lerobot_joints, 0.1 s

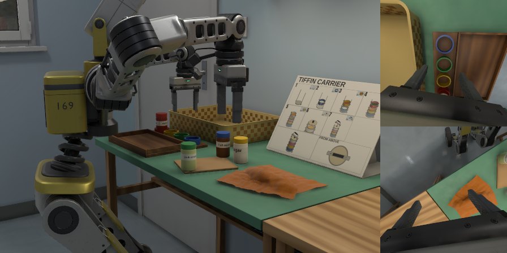R joints -6 115 26 118 -59 93 -144, 325 -334 237, 0 0 -100, 0 100 0, 110. L joints 98 75 -86 118 -83 100 -38, 364 325 142, 0 1 -100, -99 -15 0, 73. Torso joints 334. Base. Camera -35 -1438 446, 23 95 -20, 97 -23 -1
{"right_j1.pos": -6.2, "right_j2.pos": 115.0, "right_j3.pos": 25.5, "right_j4.pos": 118.1, "right_j5.pos": -59.5, "right_j6.pos": 93.4, "right_j7.pos": -143.9, "right_grip.pos": 100, "left_j1.pos": 97.7, "left_j2.pos": 75.0, "left_j3.pos": -85.8, "left_j4.pos": 118.0, "left_j5.pos": -82.9, "left_j6.pos": 99.7, "left_j7.pos": -37.7, "left_grip.pos": 66, "t1.pos": 333.6, "forward.pos": 0.0, "left.pos": 0.0, "turn_left.pos": 0.0}

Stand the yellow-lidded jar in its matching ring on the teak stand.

{"right_j1.pos": -6.2, "right_j2.pos": 115.0, "right_j3.pos": 25.5, "right_j4.pos": 118.0, "right_j5.pos": -59.5, "right_j6.pos": 93.4, "right_j7.pos": -143.9, "right_grip.pos": 100, "left_j1.pos": 96.5, "left_j2.pos": 65.6, "left_j3.pos": -85.4, "left_j4.pos": 116.2, "left_j5.pos": -83.0, "left_j6.pos": 98.6, "left_j7.pos": -28.0, "left_grip.pos": 66, "t1.pos": 333.6, "forward.pos": -0.2, "left.pos": 0.0, "turn_left.pos": 0.0}
